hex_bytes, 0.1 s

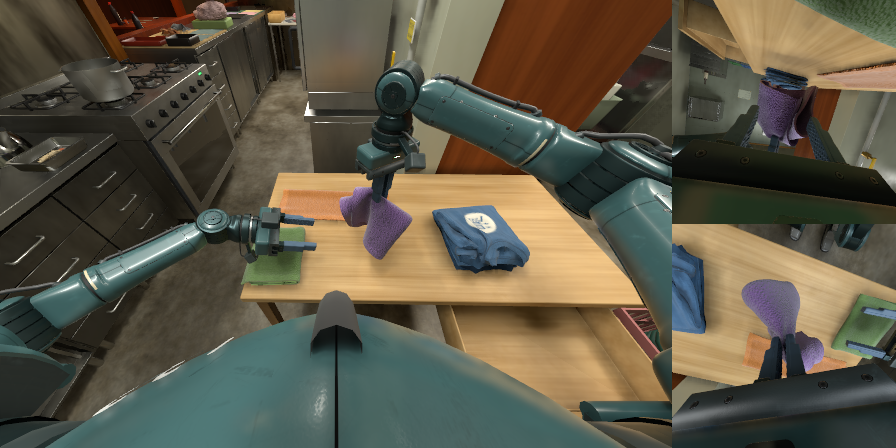R 96 326 371, 0 100 -1, -87 0 -50, 7. L -63 424 341, 96 26 12, -13 1 99, 68. Base. Head 0 49. Camera 1348, 0 75 66, 100 0 0

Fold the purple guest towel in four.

7FF7F47C980C7F572AF6C7FA7FF8068287DE8076E8800800800800800
